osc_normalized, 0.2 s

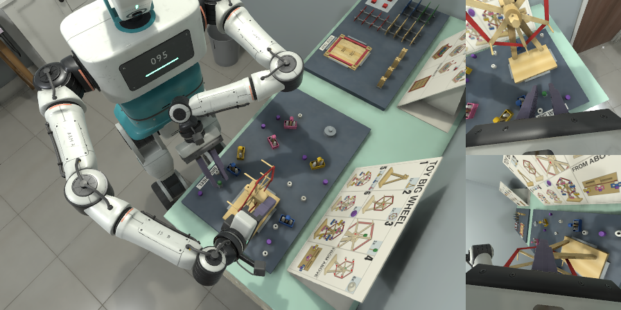R 570 28 187, -21 84 -50, 12 -48 -87, 0. L 391 -21 85, 57 -1 -82, -1 -100 0, 30. Base. Camera 744 -178 972, -39 24 -89, 60 80 -5

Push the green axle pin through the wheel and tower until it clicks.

[0.000, 0.000, 0.000, 0.000, 0.000, 0.000, 1.00, -0.001, 0.001, -0.090, 0.000, 0.000, 0.000, 0.54, 0.000, 0.000, 0.000]
